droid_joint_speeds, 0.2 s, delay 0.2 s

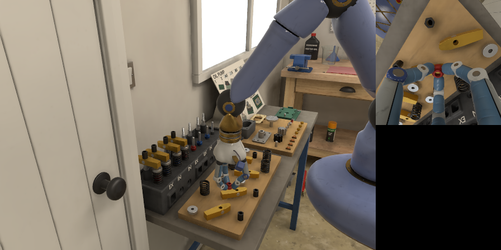R joints -36 29 -13 119 12 33 5, 422 169 93, 0 0 -100, 98 18 0, 13, tips 0 -16 146, 13 8 145, -11 8 145. Torso joints 579. Base. Camera 141 823 594, 49 -77 -40, -85 -52 -3

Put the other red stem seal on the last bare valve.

[0.47, 0.05, -0.06, -0.31, -0.03, 0.26, -0.42, 1.00, 0.000, 0.000, 0.000, 0.000, 0.000, 0.000, 0.000, 0.000, 0.000, 0.000, 0.000, 0.000, 0.00]
